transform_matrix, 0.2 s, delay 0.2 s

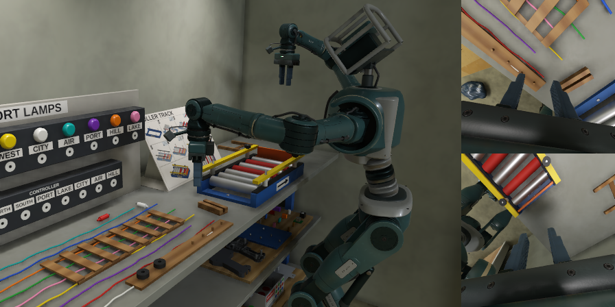R 371 -220 1207, 0 0 -100, 83 -56 0, 32. L 444 469 972, 0 0 -100, 35 -94 0, 44. Base. Camera -39 1487 1365, 34 -90 -27, -93 -36 4
right matrix: 0.563 0.827 -0.002 0.371 0.827 -0.563 -0.004 -0.220 -0.005 0.001 -1.000 1.207; gripper: 0.032
left matrix: 0.936 0.353 -0.001 0.444 0.353 -0.936 0.000 0.469 -0.001 0.000 -1.000 0.972; gripper: 0.044
base: 0.000 0.000 0.000

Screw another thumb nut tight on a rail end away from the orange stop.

right matrix: 0.562 0.827 -0.003 0.371 0.827 -0.562 -0.007 -0.219 -0.008 0.002 -1.000 1.207
left matrix: 0.936 0.351 -0.001 0.444 0.351 -0.936 -0.001 0.469 -0.001 0.001 -1.000 0.971
base: -0.001 0.033 -0.002
